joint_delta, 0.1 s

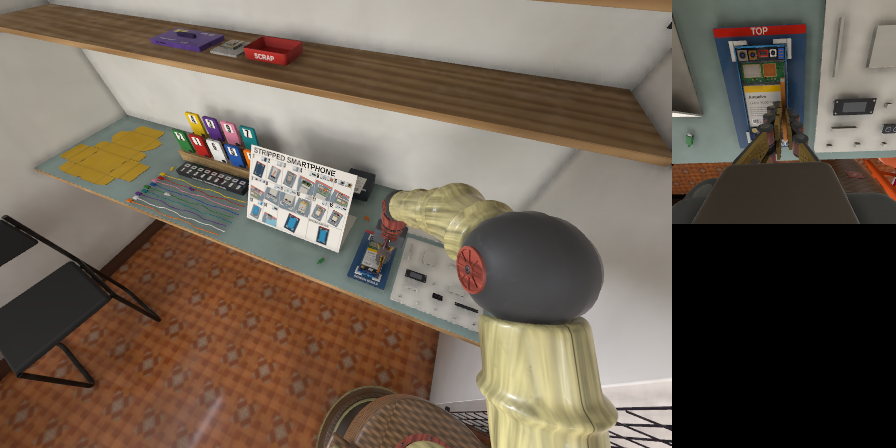R joints -34 11 37 87 0 44 25, 497 317 853, 0 0 -100, 15 -99 0, 5. Torso joints 130. Camera 41 234 1613, 52 31 -79, 52 -86 0

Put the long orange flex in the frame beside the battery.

R500501501500500499500495
